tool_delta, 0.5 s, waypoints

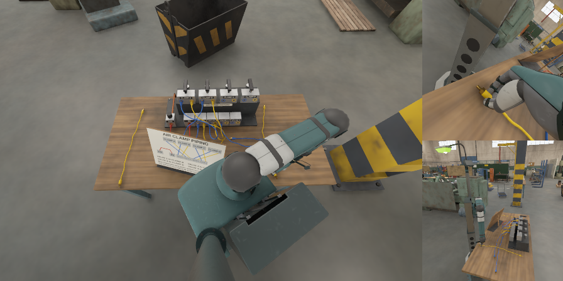R 401 976 269, 2 100 -9, -94 -1 -35, 8, tips 15 35 124, 20 60 125, 4 55 125. Base. Head -30 63. Camera 1811, 0 89 45, 100 0 0

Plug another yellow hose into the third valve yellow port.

R496495413506502500492t502521492i500486495m500493497 B500500500 E501500
